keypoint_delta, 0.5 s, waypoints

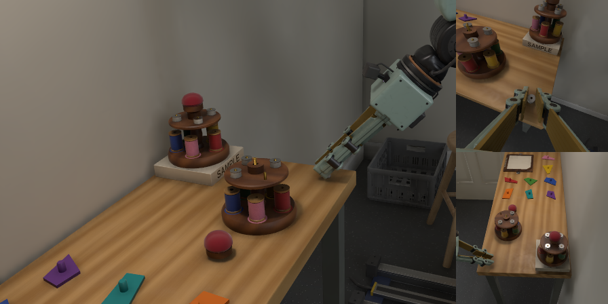R 164 454 957, -66 73 18, 26 0 96, 18. Camera 487, -4 39 92, 100 9 0

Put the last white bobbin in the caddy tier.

R463434448505501524506501507
